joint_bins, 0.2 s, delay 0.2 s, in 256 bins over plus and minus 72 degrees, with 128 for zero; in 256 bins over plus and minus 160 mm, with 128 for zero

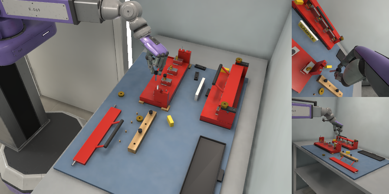R joints -13 92 69 -24 -57 11, 703 90 195, 4 -30 -95, 100 6 2, 0, tips 15 37 122, 16 63 122, 7 33 70, -8 29 64, -17 31 56. Torso joints 668. Base. Camera 1029 -627 820, -33 64 -69, 89 46 0

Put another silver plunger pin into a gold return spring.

127 123 129 126 132 132 0 128 128 128 128 128 128 128 128 128 128 128 128 128 128 128 128 128 128 128
